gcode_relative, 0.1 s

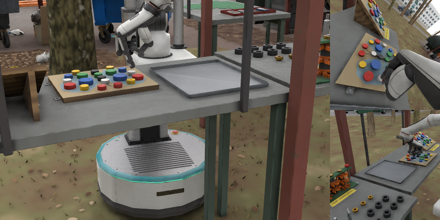R 592 -215 64, 1 0 -100, -13 -99 0, 0, tips 30 62 114, 24 68 177, 9 62 106, -14 57 94, -31 55 85. Camera 2175 -516 483, -90 24 -35, 26 96 -1

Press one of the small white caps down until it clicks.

G91 G1 X-2.0 Y-0.6 Z-6.1
M100 (index) 0.4 -1.5 -0.9
